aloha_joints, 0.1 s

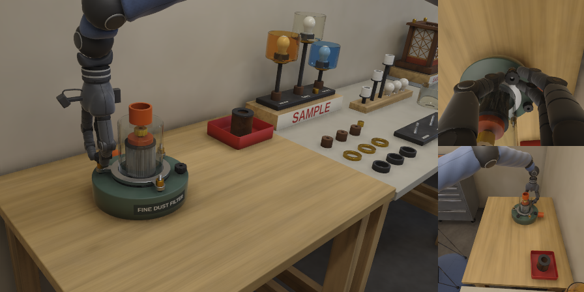R joints 109 0 -137 62 -55 39 -169, 971 15 890, -1 0 -100, 82 -57 -1, 20, tips 0 -22 177, 15 21 178, -15 20 178. Torso joints 636. Camera 387 713 1345, 35 -83 -43, -91 -41 7
[1.911, -0.007, -2.394, 1.080, -0.957, 0.673, -2.952, 0.13, 0.000, -0.022, 0.177, 0.015, 0.021, 0.178, -0.015, 0.020, 0.178, 0.636]

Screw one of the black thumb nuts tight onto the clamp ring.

[1.909, -0.006, -2.391, 1.078, -0.959, 0.673, -2.946, 0.01, 0.000, 0.011, 0.159, 0.015, -0.005, 0.166, -0.015, -0.006, 0.166, 0.636]
